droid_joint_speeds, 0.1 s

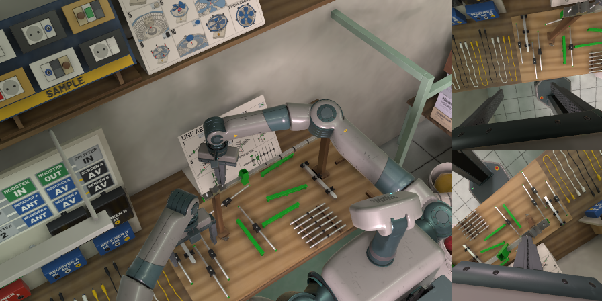R joints 109 -6 -101 64 -67 87 -68, 635 137 337, 0 0 -100, 71 71 0, 2. L joints 119 68 -97 127 111 -100 60, 433 360 368, 0 0 -100, 0 -100 0, 128. Torso joints 755. Base. Camera -242 569 1666, 57 -30 -77, -53 -85 -6

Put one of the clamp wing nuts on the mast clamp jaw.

[-0.02, 0.01, -0.03, 0.04, 0.00, -0.05, 0.02, 1.00, 0.00, 0.00, 0.00, 0.00, 0.00, 0.00, 0.01, 0.00, 0.002, 0.000, 0.000, 0.00]
